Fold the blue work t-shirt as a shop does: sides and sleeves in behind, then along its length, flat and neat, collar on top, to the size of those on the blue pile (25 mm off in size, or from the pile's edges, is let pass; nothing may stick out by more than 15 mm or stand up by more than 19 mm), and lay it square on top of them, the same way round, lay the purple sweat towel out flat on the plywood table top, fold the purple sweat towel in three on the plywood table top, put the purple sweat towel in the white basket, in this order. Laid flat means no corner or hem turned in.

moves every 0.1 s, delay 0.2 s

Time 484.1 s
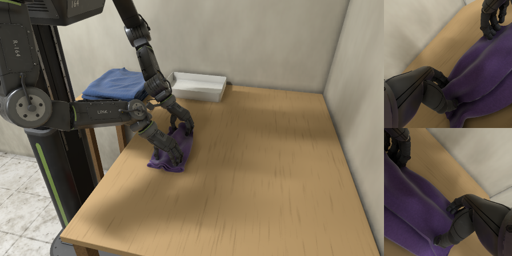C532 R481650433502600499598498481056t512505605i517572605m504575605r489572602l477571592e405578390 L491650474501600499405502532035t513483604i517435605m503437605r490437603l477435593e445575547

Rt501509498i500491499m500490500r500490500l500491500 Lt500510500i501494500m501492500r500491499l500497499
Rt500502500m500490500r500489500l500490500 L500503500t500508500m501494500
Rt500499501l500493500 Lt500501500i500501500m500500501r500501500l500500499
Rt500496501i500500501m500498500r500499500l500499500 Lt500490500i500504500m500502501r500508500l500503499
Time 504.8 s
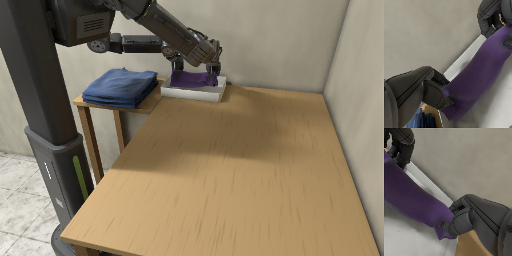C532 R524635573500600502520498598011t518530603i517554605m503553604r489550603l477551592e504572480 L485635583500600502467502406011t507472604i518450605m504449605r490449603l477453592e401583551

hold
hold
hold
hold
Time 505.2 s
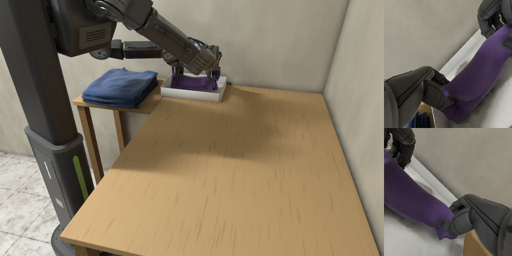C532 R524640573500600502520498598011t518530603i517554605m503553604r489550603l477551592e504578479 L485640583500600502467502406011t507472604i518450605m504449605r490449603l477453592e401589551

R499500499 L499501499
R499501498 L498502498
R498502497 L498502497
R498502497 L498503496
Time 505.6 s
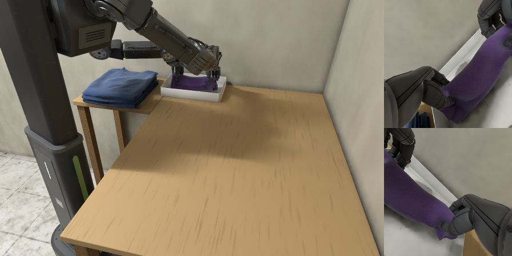C532 R524640573500600502520498598011t518530603i517554605m503553604r489550603l477551592e504578479 L485640583500600502467502406011t507472604i518450605m504449605r490449603l477453592e401589551

R498503497 L498503497
R498503497 L498504497e501498503
R498504497 L498504498e501497505
R498504498 L498504498e501496506
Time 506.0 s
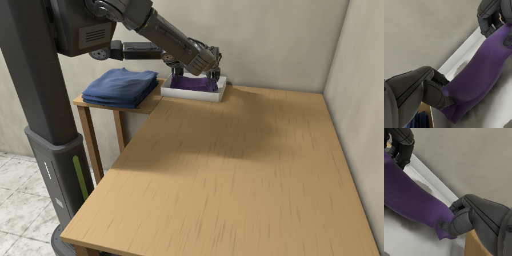C532 R524641572500600502520498598011t518530603i517554605m503553604r489550603l477551592e504578478 L485641582500600502467502406011t507472604i518450605m504449605r490449603l477453592e401590551

R498504499 L499504499
R499504500 L499505500
R499504501 L499505502
R500504503 L499504503
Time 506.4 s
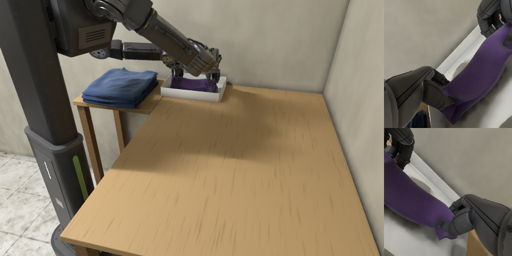C532 R524643572500600502520498598011t518530603i517554605m503553604r489550603l477551592e504579478 L485643581500600502467502406011t507472604i518450605m504449605r490449603l477453592e401589552

R501504504 L499504504
R501503505 L499504505
R501503505 L499504506
R500503505 L499504505
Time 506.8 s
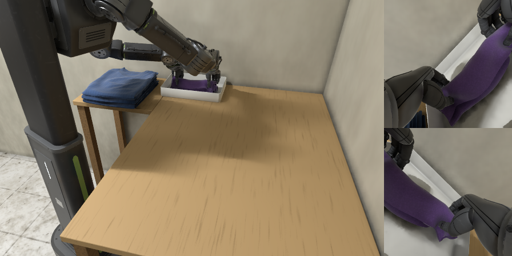C532 R524645573500600502520498598011t518530603i517554605m503553604r489550603l477551592e503579480 L485644582500600502467502406011t507472604i518450605m504449605r490449603l477453592e401589552

R500503504 L500503505
R500503503 L499504504e504495504
R500503503 L500503503e504494506
R500504502 L499504503e503494506
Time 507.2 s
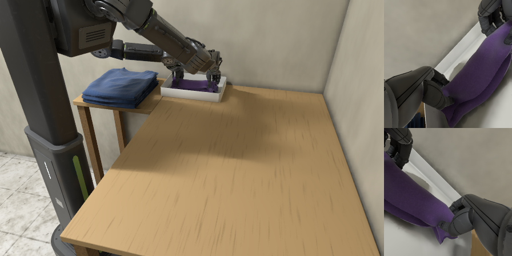C532 R525646575500600502520498598011t518530603i517554605m503553604r489550603l477551592e502579483 L485646584500600502467502406011t507472604i518450605m504449605r490449603l477453592e402588552

R500503502 L499504503
R500503502 L499503503
R500503502 L499503502
R499504501 L499502502
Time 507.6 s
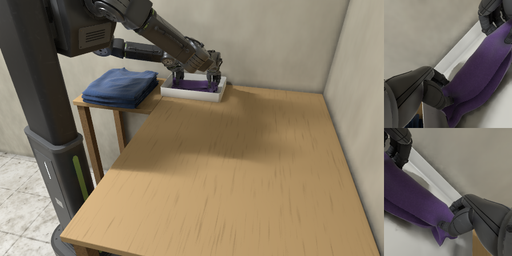C532 R525647576500600502520498598011t518530603i517554605m503553604r489550603l477551592e501578485 L485647585500600502467502406011t507472604i518450605m504449605r490449603l477453592e403586554

R498499499 L499499500
hold
hold
hold
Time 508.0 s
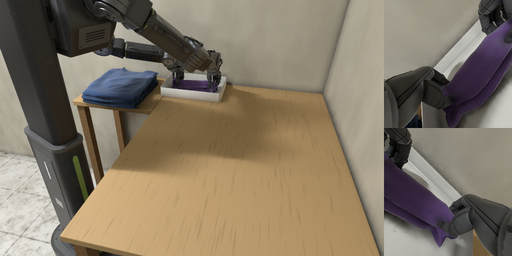C532 R526647576500600502520498598011t518530603i517554605m503553604r489550603l477551592e500578486 L485648586500600502467502406011t507472604i518450605m504449605r490449603l477453592e404586554

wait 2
R498500498
R498501498 L498501499
L498502499
hold
R499501499 L499502500
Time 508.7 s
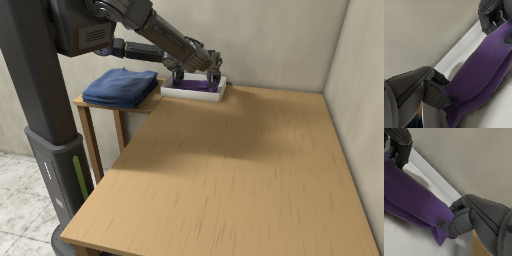C532 R525647576500600502520498598011t518530603i517554605m503553604r489550603l477551592e501578485 L485648586500600502467502406011t507472604i518450605m504449605r490449603l477453592e403586554

R499502499
hold
R498501499
Rt497517493i500489497m501496499 Lt508477491
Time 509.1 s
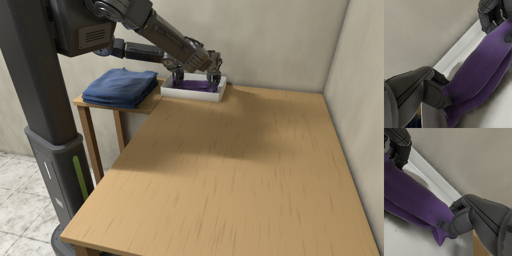C532 R525647576500600502520498598011t518530603i517554605m503553604r489550603l477551592e500578485 L485648586500600502467502406010t507472604i518450605m504449605r490449603l477453592e403586554

Rt496510497i500493499m501498500r500501499l500502500 Lt507486496i499506498m500504499r500501499l500497500
Rt495499500i501498500m500500501r500503499l500504500 Lt506497499i499499499m500499499r500498499l500495500
Rt495494501i501500500m500501501r500504499l500505500 Lt506503500i500496500m500497500r500496499l499492500
Rt495495501r500504500 Lt506503500i500496500l500493500
Rt495497500 Lt506502500m500499500r500498500
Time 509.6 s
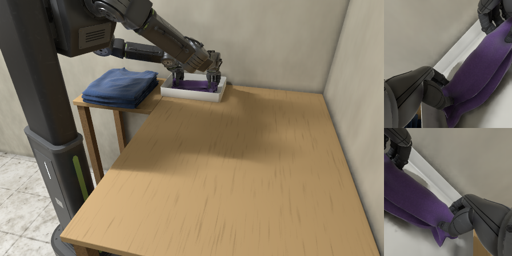C532 R525647576500600502520498598013t517529604i517555605m503554605r489552602l477553592e500579485 L485648586500600502467502406013t507473604i518449605m503448606r489448603l477451592e403586554

Rt496496500i500501500m500503500r500503500l500503500 Lt505503500i500497500m500497500r500497500l501495499
R499501499i500502500 Li500497500r500498500
Lt503502500m500497500l500498500
Lt502502500
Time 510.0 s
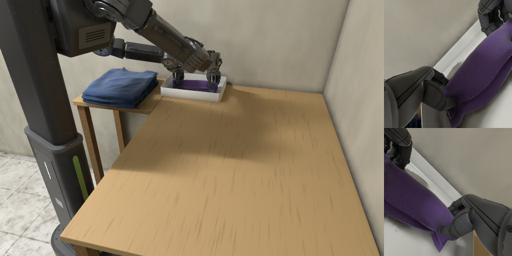C532 R525647576500600502520498598021t513522605i518555605m503555605r489556602l477557592e500579485 L485648586500600502467502406020t512477604i518444605m503445605r489444602l477444592e403586554

R499500499t499498500i500503500m500503500r500502500l500502500 L499501499t501504500i499497500m500496500r500498500l500498500
Rt500498499i500503500m500504500 Li499497500
R499501499t500496499i500506500m501506500r500504500l500504500 Lt500506501i499495500m500495500r500496500l500496500
Lt500506501i500496500m500496500
